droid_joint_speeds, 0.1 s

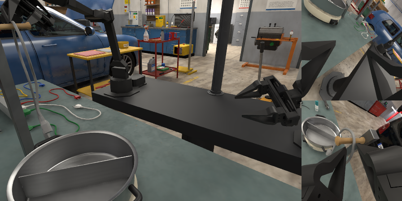R joints 11 15 57 33 56 90, 605 -266 403, 64 59 -49, 70 -18 70, 22. L joints 30 -25 153 -66 -36 -108, 286 215 188, 41 -86 -31, -77 -51 38, 66. Camera 818 285 419, -74 -53 -41, -58 81 -1

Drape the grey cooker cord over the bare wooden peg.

[-0.16, -0.35, 0.26, 0.15, 0.21, -0.15, 0.55, 0.00, 0.00, 0.00, 0.00, 0.00, 0.00, 0.00]
